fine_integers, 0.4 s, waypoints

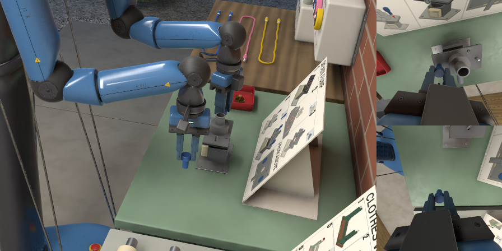R 452 -105 970, 0 -1 -100, 97 25 0, 24. L 490 144 971, 0 0 -100, -33 -94 0, 24. Base. Camera 684 -1128 1717, -19 82 -53, 96 27 8
45243,-10461,97043,19162,24854,-71,2445,49008,14442,97123,30929,-5270,85,2440,0,0,0

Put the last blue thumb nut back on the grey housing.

45259,-10489,97207,18761,25161,-34,18,48963,14513,97096,24984,-18975,-67,1654,-1,5,1
